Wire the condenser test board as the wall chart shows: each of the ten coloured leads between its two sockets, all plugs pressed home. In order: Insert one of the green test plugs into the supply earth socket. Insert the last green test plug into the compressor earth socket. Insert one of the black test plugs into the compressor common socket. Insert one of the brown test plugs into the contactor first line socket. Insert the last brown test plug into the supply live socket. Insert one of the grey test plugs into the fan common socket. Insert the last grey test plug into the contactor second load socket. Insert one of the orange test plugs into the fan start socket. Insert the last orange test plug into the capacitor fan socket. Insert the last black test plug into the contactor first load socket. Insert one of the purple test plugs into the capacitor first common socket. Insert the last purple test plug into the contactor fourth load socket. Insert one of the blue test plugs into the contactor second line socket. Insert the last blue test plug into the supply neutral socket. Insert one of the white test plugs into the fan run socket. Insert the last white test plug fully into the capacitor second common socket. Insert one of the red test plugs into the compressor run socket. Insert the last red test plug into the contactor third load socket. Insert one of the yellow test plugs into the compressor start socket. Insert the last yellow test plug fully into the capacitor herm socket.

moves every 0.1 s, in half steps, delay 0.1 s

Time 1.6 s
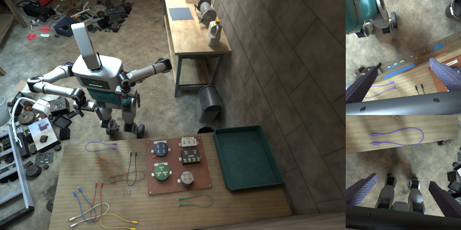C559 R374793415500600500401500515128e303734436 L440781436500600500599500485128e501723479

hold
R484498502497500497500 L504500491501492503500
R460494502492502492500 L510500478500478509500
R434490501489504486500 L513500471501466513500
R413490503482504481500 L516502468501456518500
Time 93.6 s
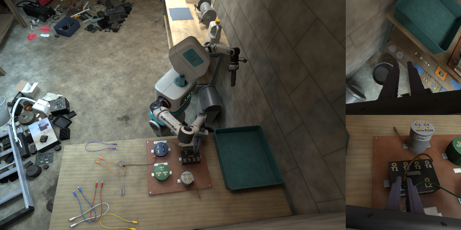C559 R564830370491573432401500513011e535742362 L642787496514582444445460427020e596768588

R499500497504498500500
R499502497
R500508500
R500512500500500500500
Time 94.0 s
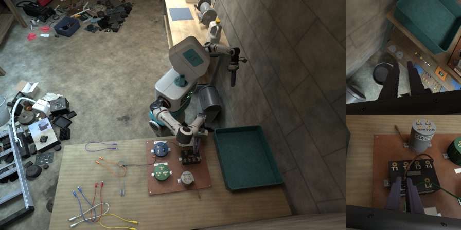C559 R564830369492574433401500511011e533742361 L642787497514582444445460427020e596768588

R499516502
R499520502
R499524502
R500528504
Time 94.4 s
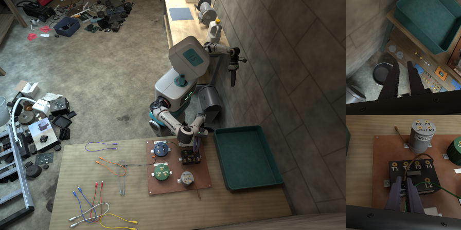C559 R564831370492573432401500512011e535742361 L642787497514582444445460427020e596768588

R500532504
R501502498500500500500
hold
R501500498503500499500
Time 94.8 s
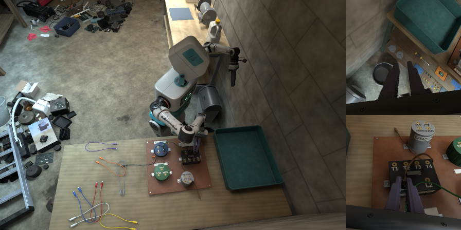C559 R564831370492571430401500512011e537743363 L642787497514582444445460427020e596768588

hold
hold
hold
hold
R503502499500500500500
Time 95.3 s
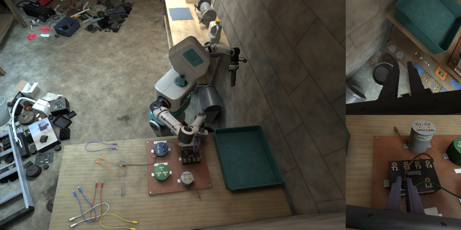C559 R564831369492572431401500512011e536743362 L642787497514582444445460427020e596768588

R503504499503500499500
R502510501503500499500
R502514501
R501518503
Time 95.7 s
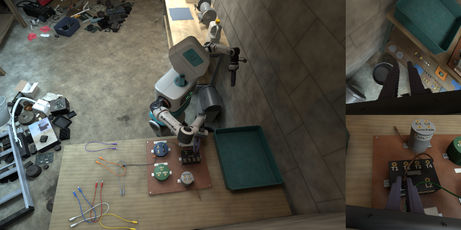C559 R564831369492573432401500512011e535743362 L642787497514582444445460427020e596768588

R501524503
R503528503
R503534503
R502538505
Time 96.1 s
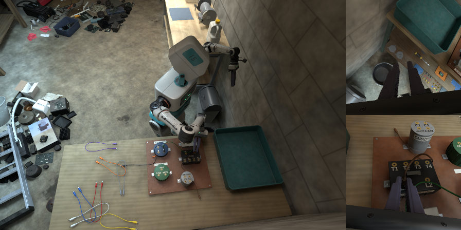C559 R564831370491570429401500513011e538744363 L642787497514582444445460427020e596768588

R502500496502500501500
hold
hold
R503494499
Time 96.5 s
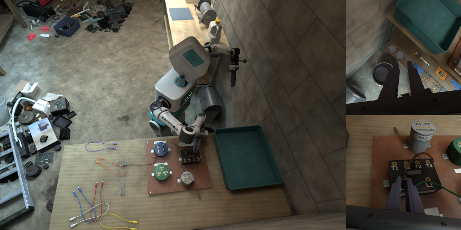C559 R564832369490572431401499513011e537744362 L643787496514582445445460427020e596768588

hold
hold
R500500500500500500500
hold
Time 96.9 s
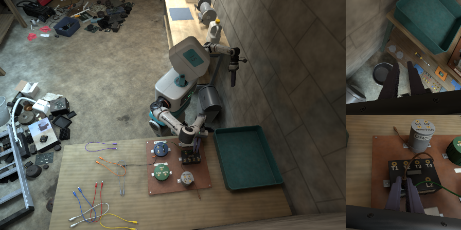C559 R564832369490571431401499513011e537744362 L643787496514582444445460427020e596768588

hold
hold
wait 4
R500500500500500500510
R500500500500500500509
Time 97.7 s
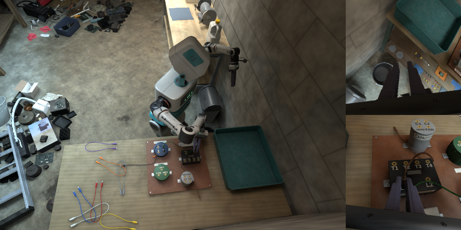C559 R564832369491572431401499513011e537744362 L642787497514582444445460427020e596768588

hold
hold
hold
R502482514496500498500
R506460536
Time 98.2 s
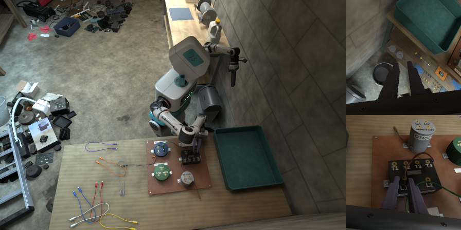C559 R564832370491571430401500513020e538743363 L642787496514582445445460427020e596768588

R509442554e520458538
R508432565e523450547
R508426552501506498500
R507424527504514495500
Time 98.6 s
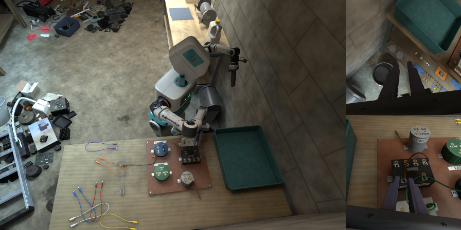C559 R566820380491570429401501513020e541736370 L643787497514582444445460427020e596768588

R504436482508526486500
R499454438510540478500
R496472415511548474500
R496482411512550473500
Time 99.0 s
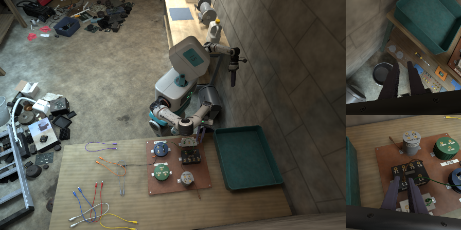C559 R567806378486575436406510532020e532730366 L642787497514582444445460427020e596768588

R496488411510552472500
R496492411510552474500
R497496409508550473500
R497498409508552473500
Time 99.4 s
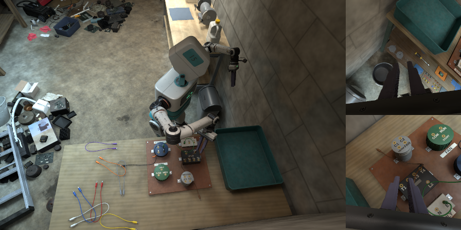C559 R566803358480585451430522568020e515733355 L642787497514582444445460427020e596768588

R497500409508552473500e454516481
R499500410505552474500
R497500409505554474500
R497506409505554474500
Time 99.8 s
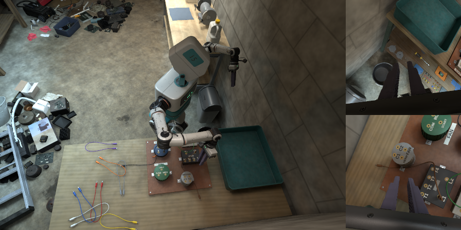C559 R565803337480592465468528591020e504737350 L642787496514582444445460427020e596768588

R497514409503554473500
R499522410503554473500
R499538419503556473500
R501556430503556473500
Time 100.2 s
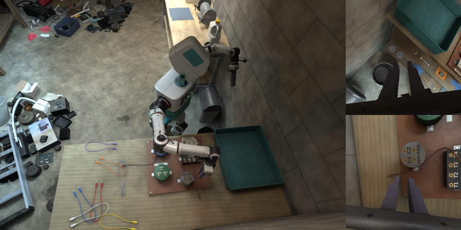C559 R564807314488597478521524595020e499745347 L642787497514582444445460427020e596768588

R501572448503556473500
R502584466501556472500
R503590479501556474500e473532492
R501592487502556475500
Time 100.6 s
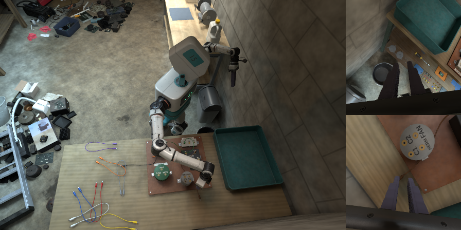C559 R564821304498599484559514580020e496751345 L642787496514582444445460427020e596768588

R502582495501548478500
R502568496501534483500
R500540500500518489500
R502514501
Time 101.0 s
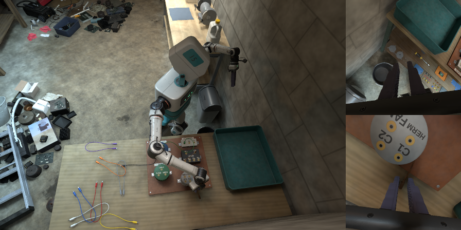C559 R564841302509598484585501552020e491759344 L642787496514582444445460427020e596768588

hold
hold
R505506489508504506506
R509510480516508509500
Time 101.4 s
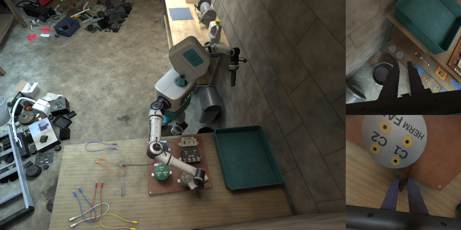C559 R565841302510598484586500551020e491759344 L643787497514582444445460427020e596768588

R513512480520510509500
R513512482520510509500
R512512483517508510500
R509512484516508509500
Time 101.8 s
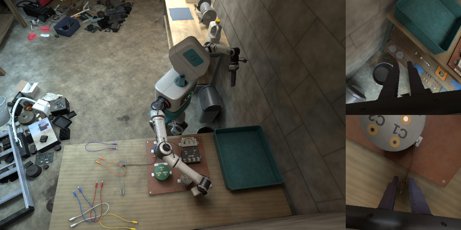C559 R567844298501600500590499544026e513765346 L642787496514582445445460427020e596768588

R506510492513508506500
R502506496507504503500
hold
hold
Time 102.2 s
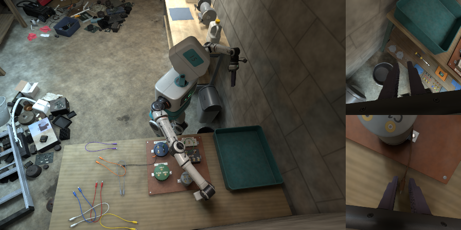C559 R568846297497600508591499541026e526771352 L643787496514582445445460427020e596768588

hold
hold
hold
hold
R499500497
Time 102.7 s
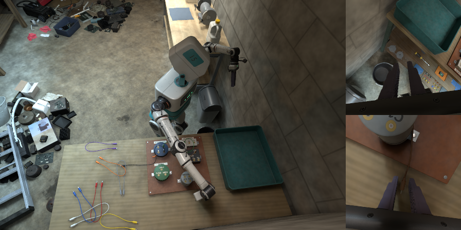C559 R568846296497600508591499541026e527771352 L642787496514582444445460427020e596768588

hold
R502500501
hold
R500500500
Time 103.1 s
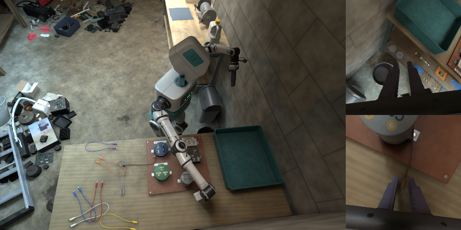C559 R568846296497600508591499541026e528771352 L642787496514582444445460427020e596768588

R500500496496502500500
R502502496490502498500
R501502498487502494500
R502504496482502492500
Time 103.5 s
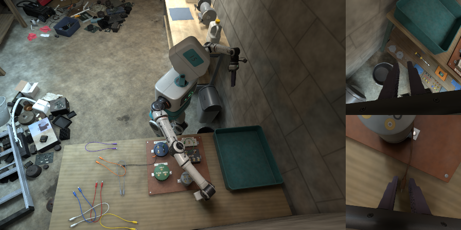C559 R569846295498600503592501540026e518767348 L643787496514582444445460427020e596768588

R505506494474504489500
R505506494469504486500
R505506494467502485500
R506508496471502487500
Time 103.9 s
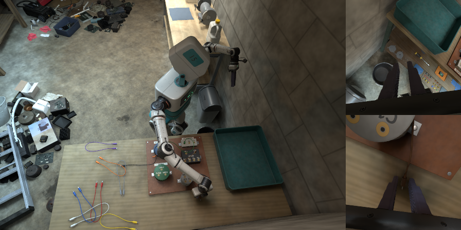C559 R569847294505599485593501537026e505762344 L643787496514582444445460427020e596768588

R506510496474504489500e466490498
R503512497482502492500e483492499
R503512499
R500510500
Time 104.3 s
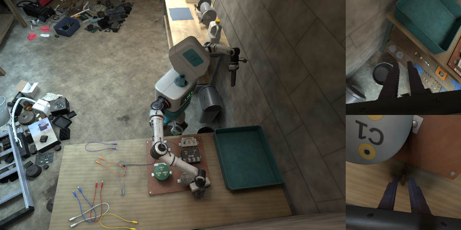C559 R570849293513593466593500536026e497760344 L642787497514582444445460427020e596768588

R500504500
hold
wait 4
R499500502
hold
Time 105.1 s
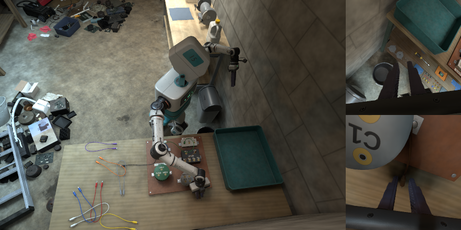C559 R570850293513593465593500536026e497760344 L642787496514582444445460427020e596768588

hold
R500500500500500500474
hold
hold
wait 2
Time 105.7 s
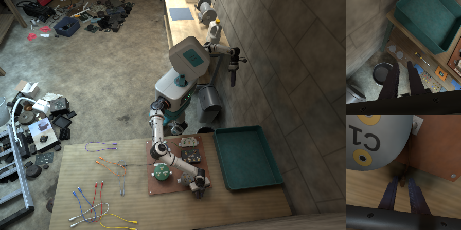C559 R570850293513593466593500536016e497760344 L642787496514582444445460427020e596768588

hold
hold
R511496500498500499500
R527488499
R545482496496500498500
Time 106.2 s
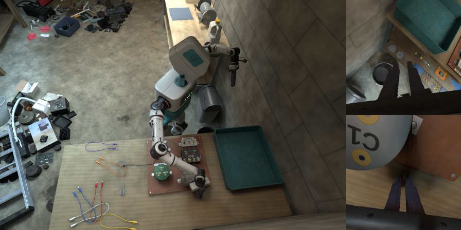C559 R571850293513593465593500536011e497760344 L642787496514582444445460427020e596768588

R562484495495498498500
R570492496495498498500
R570502496495498498500
R561510496
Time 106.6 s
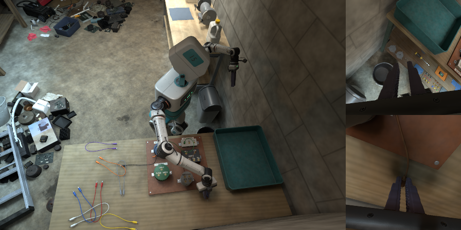C559 R586847292515591462593500537011e512762346 L642787497514582445445460427020e596768588

R547514497
R531514499
R518510499
R510504498
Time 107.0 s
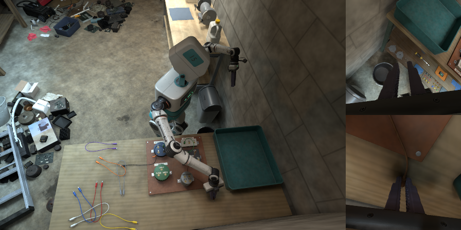C559 R595850292515591461593500537011e520765349 L643787496514582445445460427020e596768588

hold
hold
R500500500500500500513
hold
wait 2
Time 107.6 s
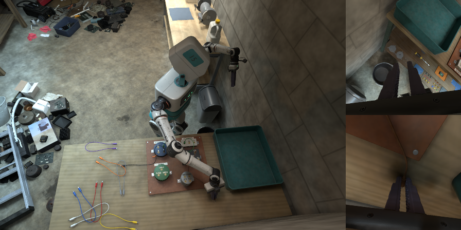C559 R596850292516591461593500537011e521766349 L642787496514582444445460427020e596768588

hold
hold
hold
R498498499494500499500
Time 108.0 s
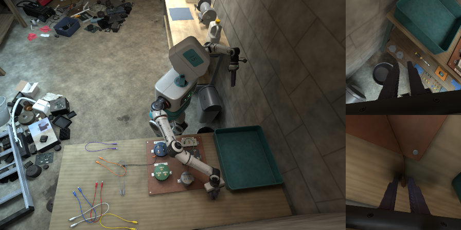C559 R596850292516591461593500537024e521766349 L642787496514582444445460427020e596768588

R499496497486500496500
R501496498480500491500
R501496498472500490500e475492491
R501498498468500488500e475504491
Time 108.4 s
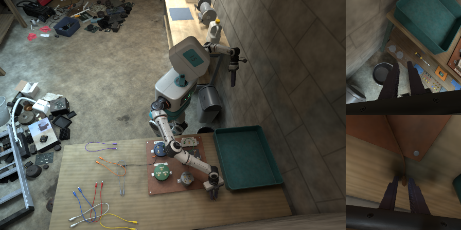C559 R596850291519586453593500537024e518764348 L642787496514582444445460427020e596768588

R503500499469500486500e475518491
R501502498473500488500
R503500499478500490500
R503502499485500493500
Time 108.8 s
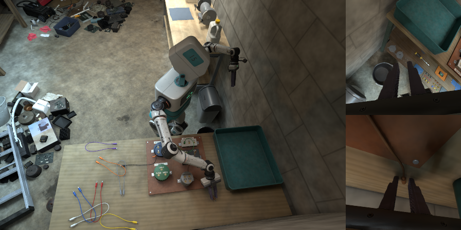C559 R596850291527569433593500537024e513767346 L642787496514582444445460427020e596768588

hold
R500500500
hold
R500500500500500500476
hold
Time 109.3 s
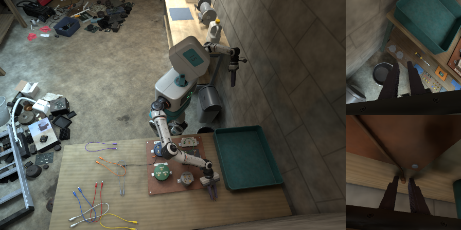C559 R596850291528566430593500537024e513767346 L642787497514582444445460427020e596768588

hold
hold
hold
R500482500499498502500
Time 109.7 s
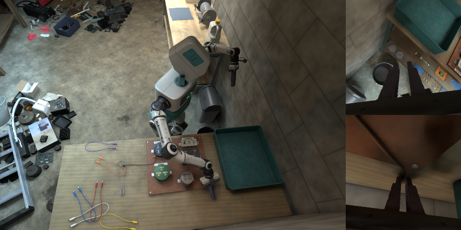C559 R596850291528566430593500537011e513767346 L642787497514582444445460427020e596768588

R500454500500496504500
R499426502501488512500
R498406504502478521500
R498396505503470528500
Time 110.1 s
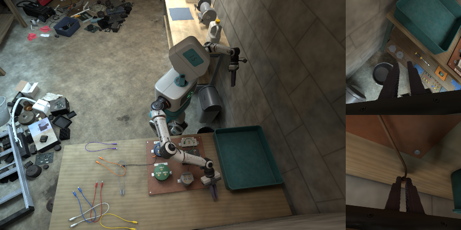C559 R596840291529567432591504542011e510762345 L643787496514582444445460427020e596768588

R497396512503466532500
R492402527501464533500e481440509
R486408546500462535500
R479426567499460537500
